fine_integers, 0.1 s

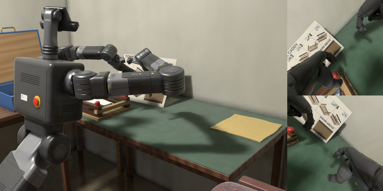R 504 -202 915, -1 0 -100, 99 11 -1, 59, tips 15 10 125, 24 84 125, 7 84 126, -10 41 66, -21 39 59. L 517 -13 914, 0 1 -100, -97 24 0, 60, tips 15 -9 124, 24 -85 125, 7 -84 125, -10 -40 66, -22 -39 60. Base. Camera -670 -1135 1349, 73 62 -29, 64 -77 -3
50448,-20239,91450,-20957,-23325,38,5946,1479,965,12465,2377,8421,12538,681,8401,12572,-1021,4052,6597,-2147,3904,5943,51743,-1313,91374,-19326,24754,100,5993,1475,-938,12424,2406,-8464,12525,669,-8397,12490,-983,-4049,6561,-2164,-3939,5983,0,0,0

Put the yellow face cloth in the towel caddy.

51538,-24121,90910,-20982,-23336,48,5937,1490,934,12465,2375,8440,12538,677,8421,12575,-1024,4057,6616,-2081,3878,5948,52841,-5202,90957,-19323,24747,-23,6028,1483,-932,12422,2404,-8483,12525,666,-8416,12493,-984,-4056,6509,-2148,-3939,5987,0,7,2
